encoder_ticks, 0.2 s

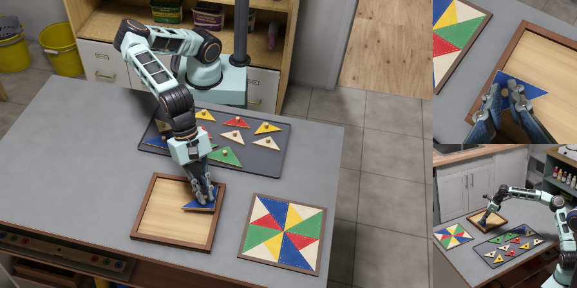R joints 44 56 87 79 124 -66 0, 676 68 59, 37 27 -89, 58 -81 0, 11. Torso joints 137. Camera 1375 162 1074, -66 -6 -75, -8 100 -1
2547,2690,3033,2949,3457,1299,2043,11,137

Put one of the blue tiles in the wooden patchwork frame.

2489,2679,2999,2883,3464,1233,2062,0,137
